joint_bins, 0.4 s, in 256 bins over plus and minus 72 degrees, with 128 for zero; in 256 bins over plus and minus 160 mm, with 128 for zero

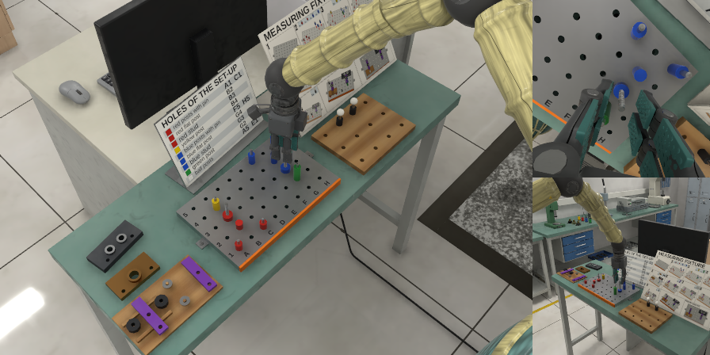R joints 119 18 17 85 -36 -41 -8, 849 -262 104, 1 0 -100, 50 -87 0, 31. Torso joints 768. Camera 136 357 1212, 48 -38 -79, -64 -77 -3

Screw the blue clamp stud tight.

124 127 127 127 128 131 128 71 128
